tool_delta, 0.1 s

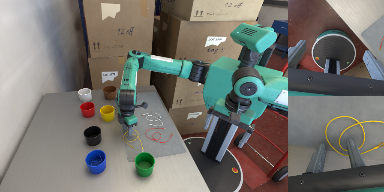R -58 618 590, -1 100 -1, 56 0 -83, 40. L 297 418 398, 0 100 0, -75 0 66, 110. Camera 641, 2 56 83, 100 -4 0

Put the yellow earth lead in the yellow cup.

R497499503501500499500 L500500500500500500500
